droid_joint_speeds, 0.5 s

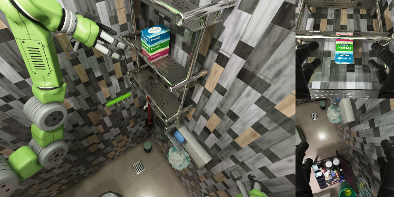R joints 8 58 65 7 135 150 132, 672 -206 1382, 28 24 -93, 94 -25 23, 126, tips 18 -74 147, 18 74 147, -18 74 147, -18 -74 147. L joints 22 64 74 24 132 154 17, 607 335 1603, 74 0 -67, 0 100 0, 95, tips 19 56 147, 18 -55 147, -18 -56 147, -18 55 147. Torso joints 832. Camera 465 -111 1892, 29 52 -80, 85 -53 -3

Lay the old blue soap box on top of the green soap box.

[0.00, -0.01, 0.02, 0.00, 0.00, 0.00, 0.00, 0.00, 0.000, 0.000, 0.000, 0.000, 0.000, 0.000, 0.000, 0.000, 0.000, 0.000, 0.000, 0.000, 0.01, -0.04, 0.03, 0.02, 0.00, 0.01, -0.01, 0.24, 0.000, 0.000, 0.000, 0.000, 0.000, 0.000, 0.000, 0.000, 0.000, 0.000, 0.000, 0.000, 0.000]
